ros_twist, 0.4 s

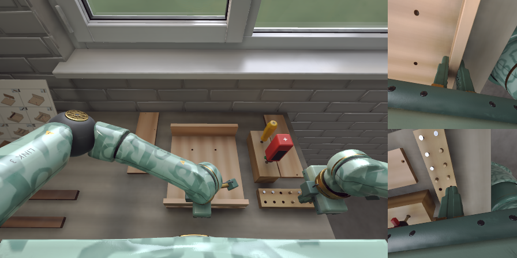R 251 -325 112, 0 0 -100, -100 0 0, 0. L 253 -24 53, 1 -3 -100, -100 1 -1, 15. Base. Head 0 55. Camera 117 1 665, 57 0 -82, 0 -100 0

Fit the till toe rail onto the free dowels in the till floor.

right_twist: {linear: {x: 0.001, y: 0.001, z: 0.000}, angular: {x: 0.00, y: 0.00, z: 0.00}}
right_gripper: {position: 0.000}
left_twist: {linear: {x: 0.000, y: 0.001, z: -0.008}, angular: {x: -0.02, y: -0.01, z: 0.02}}
left_gripper: {position: 0.000}
cmd_vel: {linear: {x: 0.000, y: 0.000}, angular: {z: 0.000}}
head: {pan: 0.00, tilt: 0.00}
